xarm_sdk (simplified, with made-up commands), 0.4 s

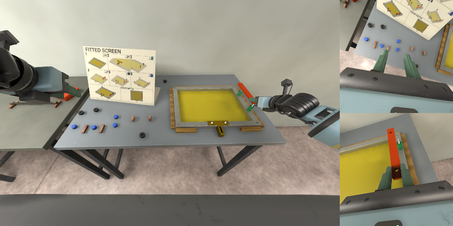R 624 -451 115, 82 2 -57, 3 -100 0, 22. L 444 318 293, 58 10 -81, 16 -99 -1, 40. Base. Head 0 48. Camera 164 0 516, 67 0 -74, 0 -100 0
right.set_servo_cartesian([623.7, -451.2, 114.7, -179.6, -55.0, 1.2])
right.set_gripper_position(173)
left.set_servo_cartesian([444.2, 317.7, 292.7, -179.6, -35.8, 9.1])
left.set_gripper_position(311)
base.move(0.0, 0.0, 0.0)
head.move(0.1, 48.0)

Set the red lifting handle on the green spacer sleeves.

right.set_servo_cartesian([623.7, -470.7, 104.3, -180.6, -55.0, 1.4])
right.set_gripper_position(3)
left.set_servo_cartesian([444.4, 317.9, 292.8, -179.6, -35.8, 9.2])
base.move(0.1, -0.1, 0.0)
head.move(0.2, 48.1)
